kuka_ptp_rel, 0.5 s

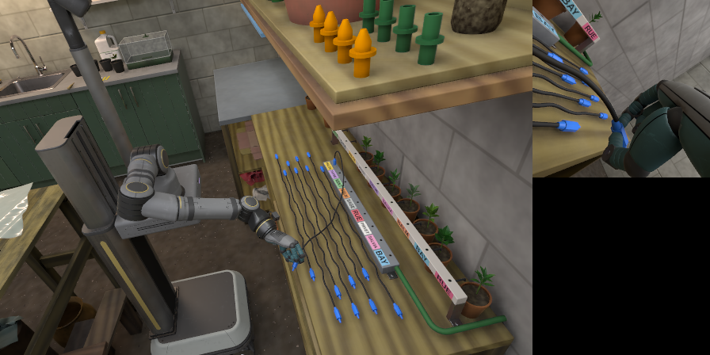R joints 95 79 67 110 16 -63 -80, 461 -389 58, 21 -49 -85, 55 -66 51, 2, tips 15 28 90, 15 49 92, 5 36 56. Torso joints 575. Base. Camera 379 -966 814, 5 80 -60, 98 -16 -13

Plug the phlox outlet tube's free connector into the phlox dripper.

PTP_REL {A1 0.64, A2 -4.84, A3 16.73, A4 2.00, A5 19.52, A6 -0.61, A7 -1.62}
GRIP(0.0)
SET_middle({middle_x 0.0, middle_y 0.6, middle_z -3.0})
